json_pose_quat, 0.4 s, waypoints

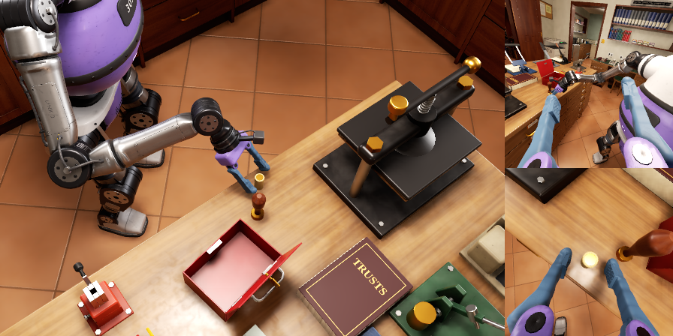R 560 -383 40, 60 -21 -78, -34 -94 -1, 56. L 486 62 374, -34 -94 -7, -86 28 43, 100. Camera 593 -1036 1161, -3 52 -86, 99 13 4
{"right": {"position": [0.560, -0.383, 0.040], "rotation": [0.055, 0.928, -0.163, 0.330], "gripper": 0.056}, "left": {"position": [0.486, 0.062, 0.374], "rotation": [0.630, 0.541, -0.492, 0.261], "gripper": 0.100}}

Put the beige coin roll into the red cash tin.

{"right": {"position": [0.567, -0.386, 0.031], "rotation": [0.060, 0.928, -0.160, 0.332]}}
